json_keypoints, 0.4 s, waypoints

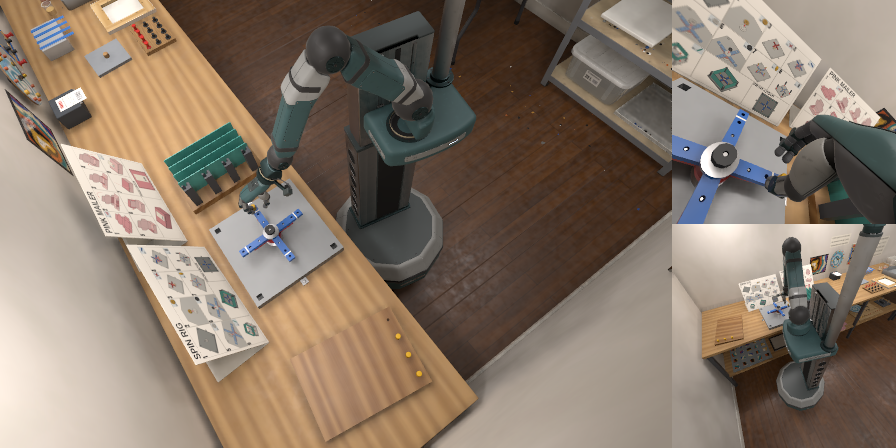R 36 -526 947, 2 -5 -100, -10 -99 5, 29, tips 15 24 124, 24 69 126, 7 69 125. Base. Camera 728 -453 2100, -41 10 -90, 40 91 -8
{"arm": {"points": [34.1, -519.8, 1067.3, 38.8, -501.0, 946.3, 33.7, -550.1, 948.6], "thumb": [14.8, 24.4, 124.2], "index": [23.7, 68.7, 125.5], "middle": [6.7, 68.8, 124.9]}, "base": [0.0, 0.0, 0.000]}

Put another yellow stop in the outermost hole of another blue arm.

{"arm": {"points": [164.8, -465.8, 1067.1, 163.6, -445.0, 946.3, 171.7, -493.7, 948.0], "thumb": [14.8, 24.5, 124.3], "index": [23.8, 69.5, 125.6], "middle": [6.7, 68.8, 125.0]}}
